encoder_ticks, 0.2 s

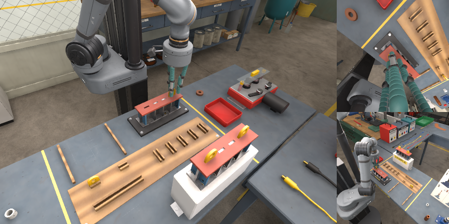R joints -64 -68 19 101 -20 71 -68, -103 396 113, 0 -1 -100, 0 100 -1, 25. Torso joints 720. Base. Camera 304 847 595, -46 -53 -71, -79 61 6
1314,1278,2262,3197,1825,2858,1278,25,720,0,0,2048

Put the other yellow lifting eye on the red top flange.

1309,1285,2247,3185,1813,2891,1266,25,720,0,0,2048
